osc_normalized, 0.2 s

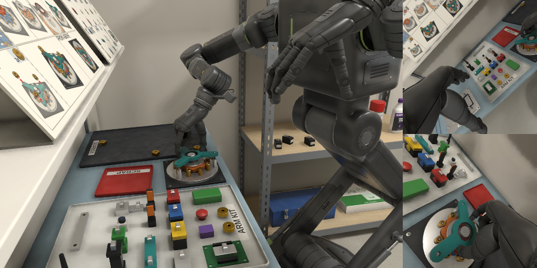R 379 -126 797, 0 2 -100, 99 12 1, 39, tips 16 10 124, 15 84 126, 6 45 63, -10 43 56, -22 42 51. L 302 263 1053, -1 0 -100, -91 41 1, 96, tips 15 12 123, 21 -106 124, 4 -106 125, -13 -107 122, -28 -104 102. Base. Camera 648 648 1185, -34 -86 -38, -92 38 -4

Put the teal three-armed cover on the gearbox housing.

[0.000, 0.000, -0.027, 0.000, 0.000, 0.000, 0.51, 0.000, 0.000, 0.000, 0.000, 0.000, 0.000, 0.000, 0.000, 0.000, 0.000, 0.000, 0.000, 0.000, 0.000, 0.000, 0.000, 0.000, 0.000, 0.000, 0.000, 0.000, -1.00, 0.000, 0.000, 0.000, 0.000, 0.000, 0.000, 0.000, 0.000, 0.000, 0.000, 0.000, 0.000, 0.000, 0.000, 0.000, 0.000, 0.000, 0.000]
